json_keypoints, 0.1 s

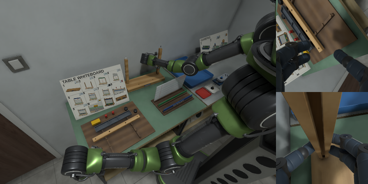R 649 -370 130, -37 -64 -67, -88 48 3, 17, tips 0 -17 145, 12 17 146, -12 17 147. L 473 496 179, 29 -54 -79, -21 77 -61, 37, tips 0 28 145, 12 -27 146, -12 -27 146. Base. Camera 183 557 874, 40 -55 -73, -80 -60 1
{"right": {"points": [694.1, -292.4, 210.2, 665.5, -378.3, 129.3, 633.4, -360.9, 130.5], "thumb": [0.0, -16.7, 144.9], "index": [11.5, 17.1, 145.9], "middle": [-11.5, 16.9, 146.7]}, "left": {"points": [438.4, 561.0, 273.5, 467.1, 517.8, 161.6, 479.4, 473.8, 196.4], "thumb": [0.0, 28.0, 145.3], "index": [11.5, -26.5, 146.1], "middle": [-11.5, -26.6, 146.1]}, "base": [0.0, 0.0, 0.000]}

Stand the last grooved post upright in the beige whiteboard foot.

{"right": {"points": [693.7, -292.5, 199.4, 658.6, -374.9, 118.8, 639.5, -364.5, 119.5], "thumb": [0.0, -2.3, 139.7], "index": [11.5, 5.6, 141.4], "middle": [-11.5, 3.3, 141.7]}, "left": {"points": [438.5, 560.9, 273.5, 467.2, 517.7, 161.5, 479.5, 473.7, 196.4], "thumb": [0.0, 28.3, 145.3], "index": [11.5, -26.9, 146.2], "middle": [-11.5, -26.9, 146.2]}, "base": [0.0, 0.1, 0.001]}
